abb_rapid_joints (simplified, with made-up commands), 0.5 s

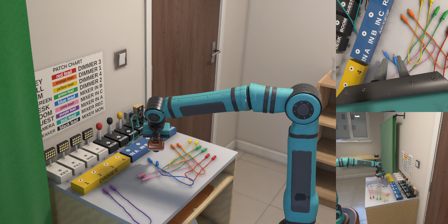R joints -40 1 105 -24 69 -100, 591 335 103, 33 -21 -92, -54 -84 0, 26. Camera -710 1126 949, 76 -50 -41, -54 -84 2
MoveAbsJ [-40.0,0.6,104.9,-23.8,68.9,-99.7], v10, fine, tool0;
g_MoveTo 26.3;

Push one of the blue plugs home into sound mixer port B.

MoveAbsJ [-39.7,-0.9,110.3,-26.8,53.8,-118.0], v60, fine, tool0;
